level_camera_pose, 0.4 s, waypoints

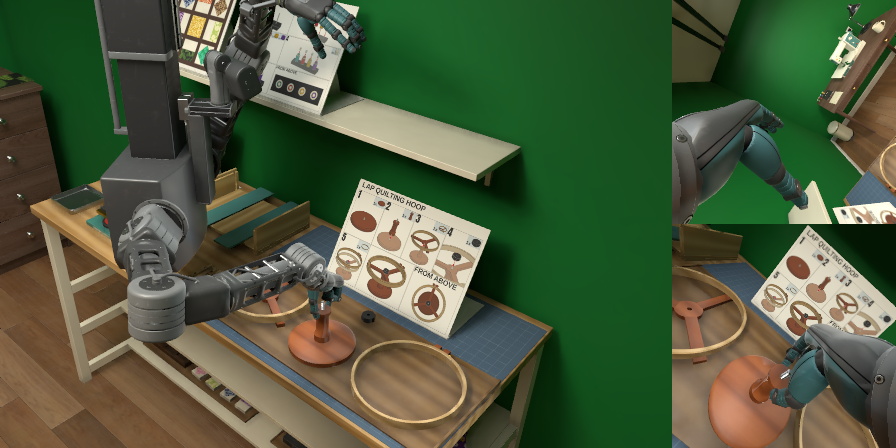R -7 975 1234, 0 100 0, 53 0 85, 22, tips 16 21 124, 16 71 125, 6 45 63, -10 42 56. L 11 365 1305, 56 83 -1, -52 36 77, 96, tips 15 12 123, 21 -106 124, 4 -106 125, -13 -107 122. Base. Camera 1098, 1 51 86, 100 -3 0
R498744559500600500553500585022t500500500i500500500m500500500r500500500 L503591576556583499448536577096t500500500i500500500m500500500r500500500 B500500500

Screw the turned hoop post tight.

R498744559500600499592500540007t502519495i502479494m500500501
